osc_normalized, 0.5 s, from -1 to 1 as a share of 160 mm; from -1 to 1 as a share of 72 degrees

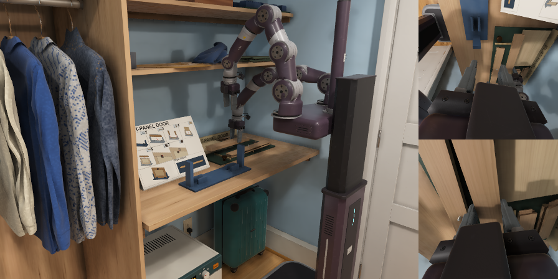R 584 -75 956, 4 0 -100, 100 1 4, 49. L 392 188 1223, 12 -17 -98, 98 -14 15, 46. Base. Camera -711 1386 1514, 70 -66 -28, -69 -72 -1

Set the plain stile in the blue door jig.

[0.301, 0.125, 0.043, 0.052, -0.262, 0.048, 0.16, -0.026, 0.148, 0.023, -0.056, 0.046, 0.278, 0.03, 0.000, 0.000, 0.000]
